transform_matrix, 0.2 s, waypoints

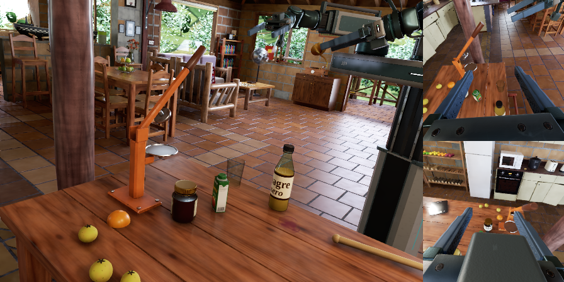R 663 -90 551, 82 48 -32, 51 -86 -1, 80. L 602 176 531, 46 -79 -40, -87 -50 0, 80. Camera 1265 896 521, -40 -86 -31, -92 39 10
right matrix: 0.281 0.506 0.816 0.663 0.155 -0.863 0.482 -0.090 0.947 -0.009 -0.321 0.551; gripper: 0.080
left matrix: 0.199 -0.867 0.457 0.602 -0.352 -0.498 -0.792 0.176 0.915 -0.003 -0.404 0.531; gripper: 0.080

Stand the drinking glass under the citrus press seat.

right matrix: 0.281 0.506 0.816 0.662 0.155 -0.863 0.482 -0.090 0.947 -0.009 -0.321 0.525
left matrix: 0.203 -0.867 0.455 0.603 -0.360 -0.498 -0.789 0.176 0.911 -0.003 -0.413 0.500
